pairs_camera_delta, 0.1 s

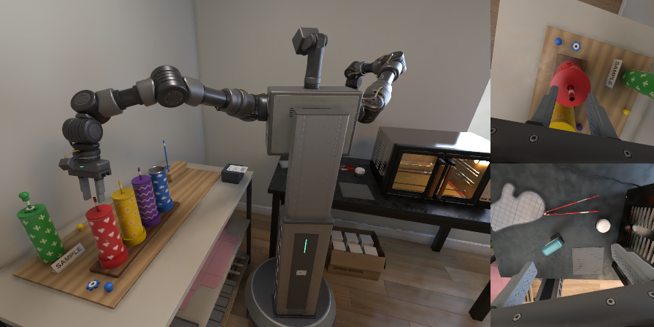R 676 -319 1494, 0 90 43, 100 1 -2, 110. L -476 105 712, -4 96 28, -97 -10 20, 41. Base. Camera 1532, 0 -90 -43

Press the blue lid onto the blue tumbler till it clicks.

R: position x=+0 y=+0 z=+0 | L: position x=-6 y=-35 z=+8 rotation rx=-0.1 ry=+2.2 rz=+1.8 grip=+33 | base forward=+0 left=+0 turn_left=+0.0
